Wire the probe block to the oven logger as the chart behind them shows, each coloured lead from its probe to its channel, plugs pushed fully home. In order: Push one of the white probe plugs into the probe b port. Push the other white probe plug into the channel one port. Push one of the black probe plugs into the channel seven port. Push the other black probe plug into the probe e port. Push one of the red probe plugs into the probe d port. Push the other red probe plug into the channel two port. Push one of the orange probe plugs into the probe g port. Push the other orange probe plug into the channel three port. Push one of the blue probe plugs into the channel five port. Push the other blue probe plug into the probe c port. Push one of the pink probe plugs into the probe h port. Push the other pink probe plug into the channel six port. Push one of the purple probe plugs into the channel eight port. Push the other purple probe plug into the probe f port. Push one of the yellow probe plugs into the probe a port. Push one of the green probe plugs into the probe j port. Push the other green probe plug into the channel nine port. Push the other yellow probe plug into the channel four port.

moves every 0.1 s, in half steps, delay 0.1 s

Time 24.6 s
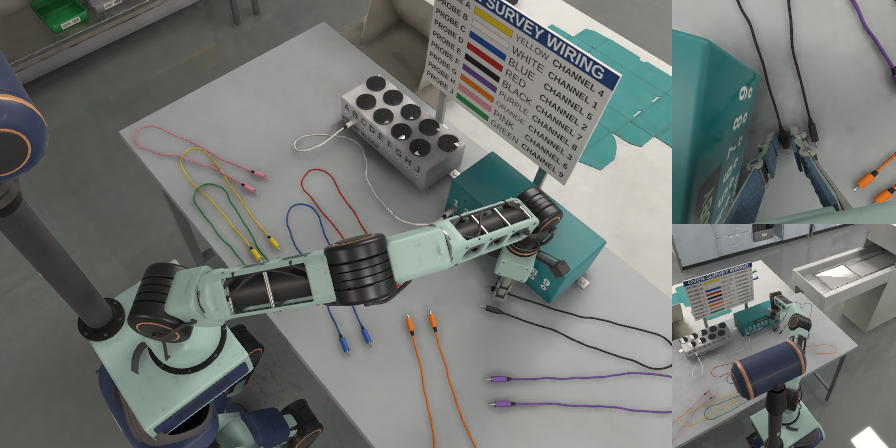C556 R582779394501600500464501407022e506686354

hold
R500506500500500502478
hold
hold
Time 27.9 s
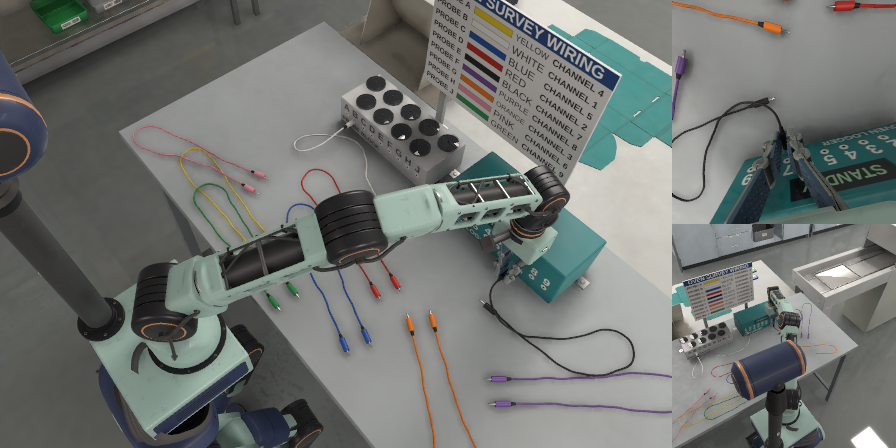C556 R584770398500600500437500578010e503682368

R511502501
R509502504
R509502504
R510500506
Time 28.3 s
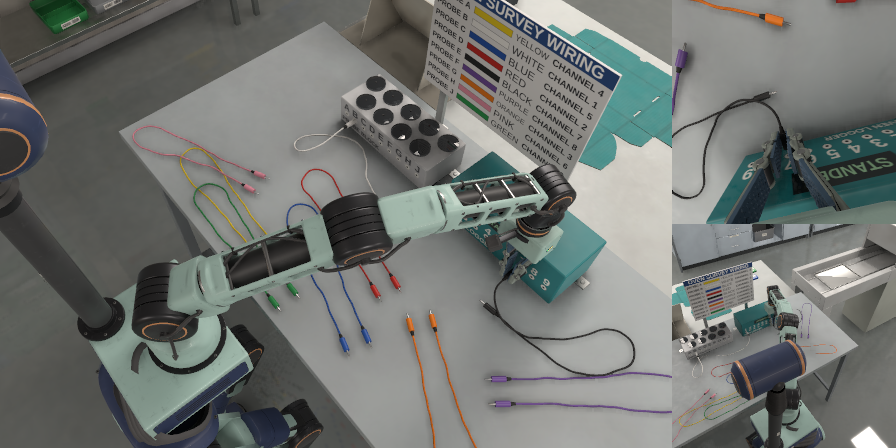C556 R586771399500600500437500578010e505685369

R513500509
R515500513
R518500514
R523500517
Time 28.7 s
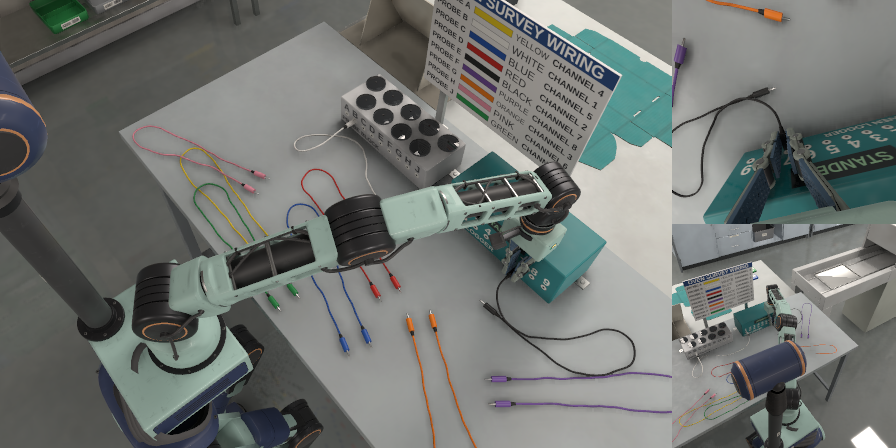C556 R587771400499600499437500578010e507689372

R526500520
R523500517
R515500513
R507500504
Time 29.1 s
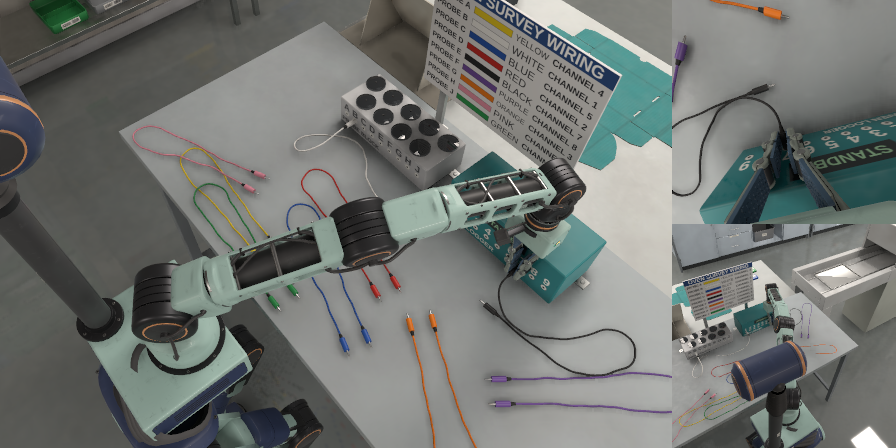C556 R589771401497600498437500578010e508693374

R505500503
hold
hold
R500502500500500500500
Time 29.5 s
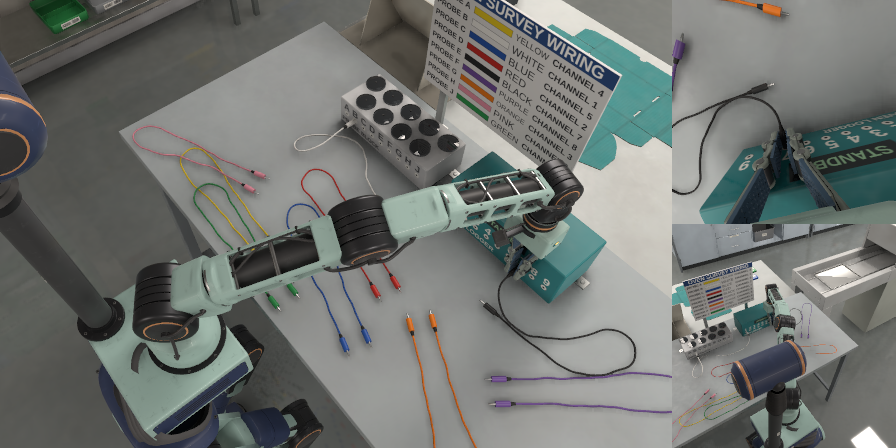C556 R589771401499600499437500578010e507690372

hold
hold
hold
R500500500
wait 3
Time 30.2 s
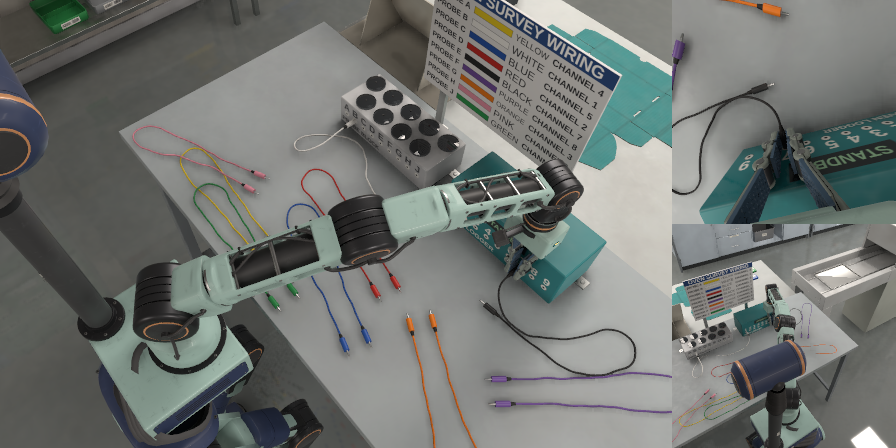C556 R589771401499600499437500578010e507690372

R500500500500500500510
R500500500500500500509
hold
hold
hold
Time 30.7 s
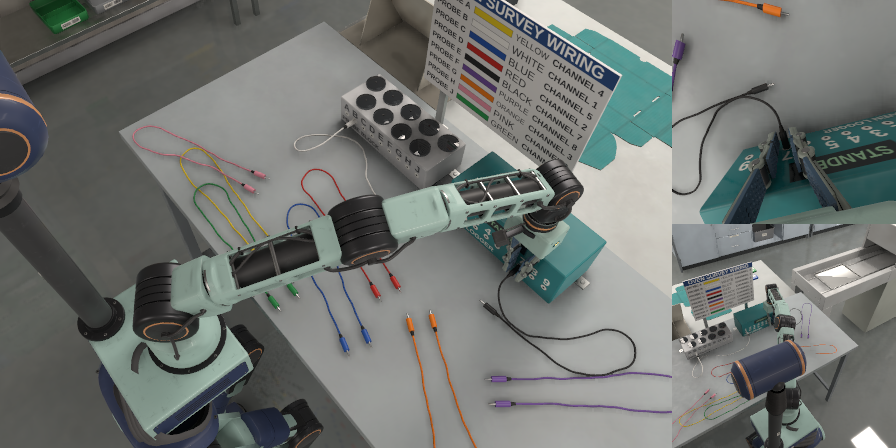C556 R588771401499600499437500578019e507690372

R497486497501500498500
R490466492503500497503
R472456478503490497500
R455460460501476498506
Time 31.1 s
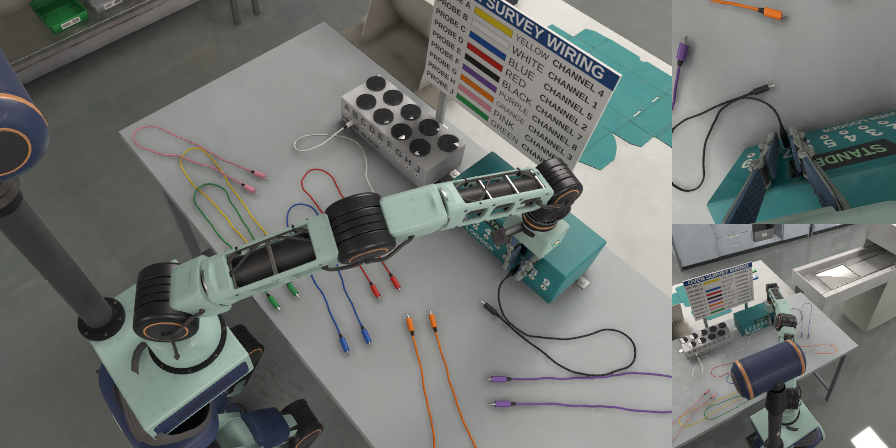C556 R587766400501600500436500577022e503682368

R456472455500454500500
R468486463500428502505
R482498469499416502500
R487500472498414500505
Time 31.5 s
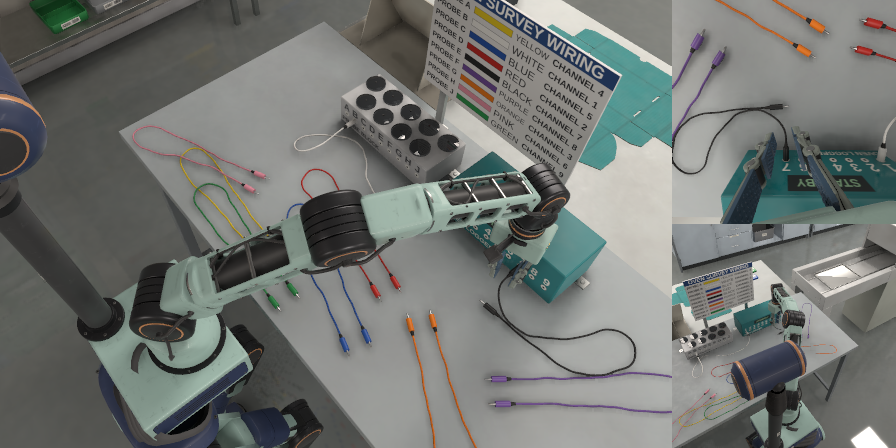C556 R579761391501600501410501544032e497672359

R490500476498412500500
R492502477498414500504
R492506477500414500500e499502463
R490508478500412500500e498504459
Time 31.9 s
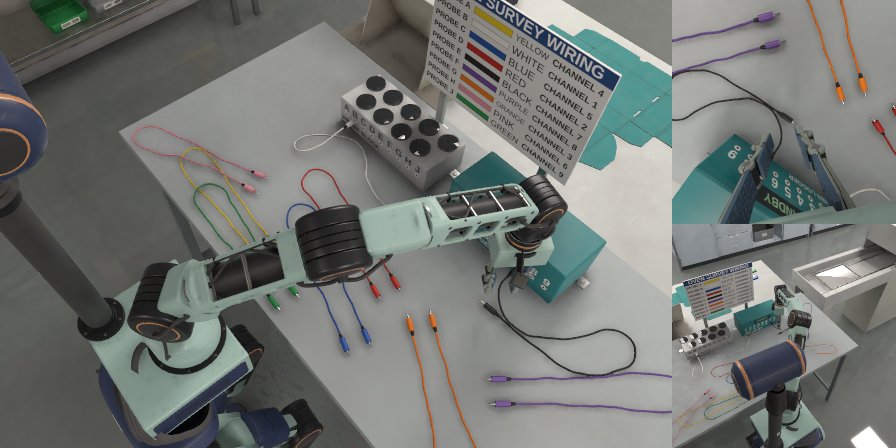C556 R577761386501600501402501478041e496671352

R493514481500426500500
R495522487500444500500
R498520492500466500500
R499510496500488500503
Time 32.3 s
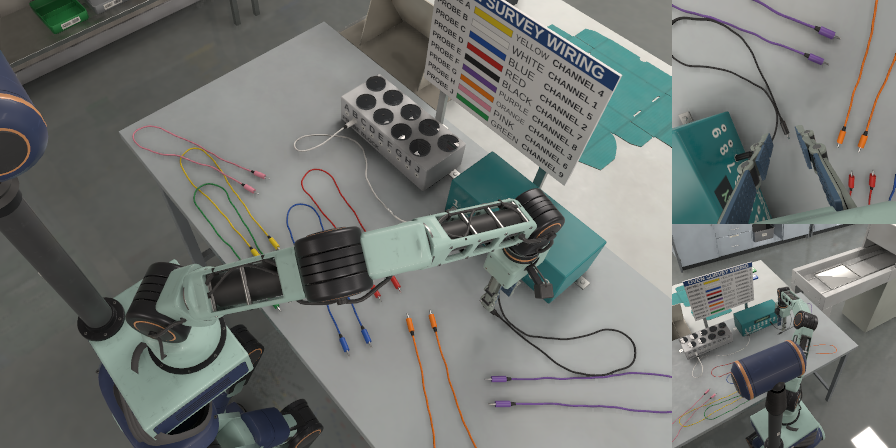C556 R575765382501600501425501434041e497673347

R500502500
hold
R500500500
hold
hold
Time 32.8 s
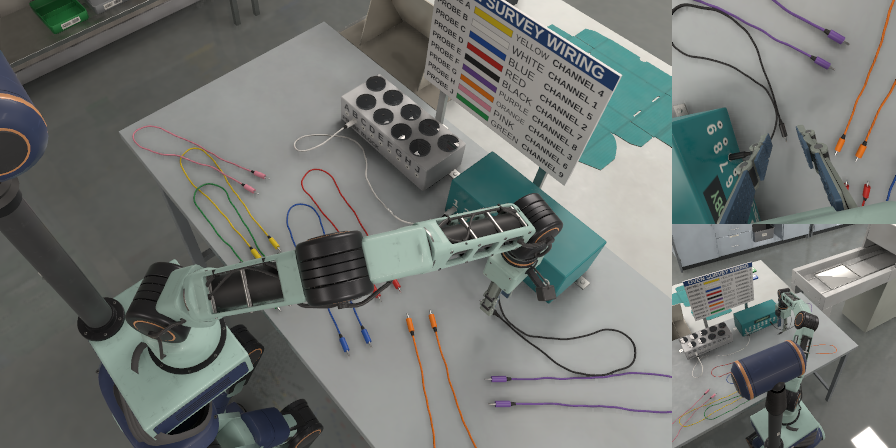C556 R575766382501600501426501432044e497673347

R501518504498498500481
R502536508496498501473
R504544507
R501540504
